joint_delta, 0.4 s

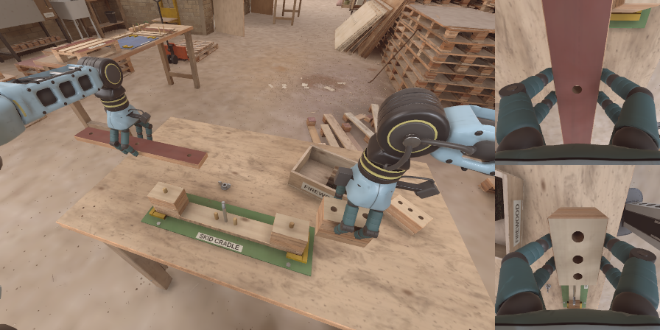R joints 111 54 -97 126 -74 92 79, 370 -166 206, 0 -1 -100, -99 14 0, 51, tips 19 -33 130, 19 34 131, -19 34 131, -19 -34 131. L joints 110 47 -120 57 109 -85 -5, 575 420 166, 0 0 -100, -98 18 0, 51, tips 19 33 130, 19 -34 131, -19 -34 131, -19 33 131. Torso joints 710. Base. Camera 136 11 563, 70 9 -71, 13 -99 0

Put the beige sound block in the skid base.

R477218517322511456605485t500522494i500463488m500463487r500537487 L501502500503500499501485t500478495i500537487m500537487r500464487 B500500500
